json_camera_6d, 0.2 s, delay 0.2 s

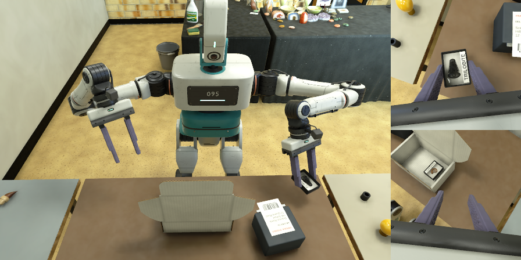R -217 78 802, 28 93 25, -86 36 -36, 58. L 389 175 891, 22 93 28, -90 31 -32, 57. Base. Camera 827, -1 -73 -68
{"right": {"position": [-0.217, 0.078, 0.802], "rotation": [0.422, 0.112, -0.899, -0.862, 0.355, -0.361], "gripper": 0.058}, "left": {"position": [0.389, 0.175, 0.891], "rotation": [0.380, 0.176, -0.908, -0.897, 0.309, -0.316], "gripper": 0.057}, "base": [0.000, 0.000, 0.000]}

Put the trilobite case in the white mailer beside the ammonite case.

{"right": {"position": [-0.218, 0.078, 0.802], "rotation": [0.422, 0.112, -0.900, -0.862, 0.355, -0.360], "gripper": 0.058}, "left": {"position": [0.308, 0.147, 0.867], "rotation": [0.301, 0.201, -0.932, -0.936, 0.247, -0.250], "gripper": 0.050}, "base": [0.000, 0.000, 0.000]}
